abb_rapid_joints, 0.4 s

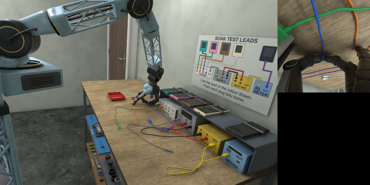R joints 34 64 29 92 -18 23 -134, 806 -86 12, 19 28 -94, -65 76 9, 4, tips 0 -16 158, 30 105 171, 0 11 161, -30 94 177. Torso joints 621. Base. Camera -140 -821 489, 71 63 -32, 68 -73 7
MoveAbsJ [33.5,64.3,29.2,91.8,-18.0,23.0,-134.3], vmax, fine, tool0;
g_MoveTo 4.1;
Set_thumb [0.0,-16.3,158.5];
Set_index [30.3,105.3,170.6];
Set_middle [0.0,11.1,160.6];
Set_ring [-30.3,94.4,176.7];
Set_torso [620.6];
Set_base [0.0,0.0,0.0];

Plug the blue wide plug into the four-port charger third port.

MoveAbsJ [34.1,60.6,29.6,97.3,-18.6,19.9,-133.9], vmax, fine, tool0;
g_MoveTo 0.0;
Set_thumb [0.0,-3.8,150.3];
Set_index [30.3,94.7,176.8];
Set_middle [0.0,-8.8,147.6];
Set_ring [-30.3,94.9,175.9];
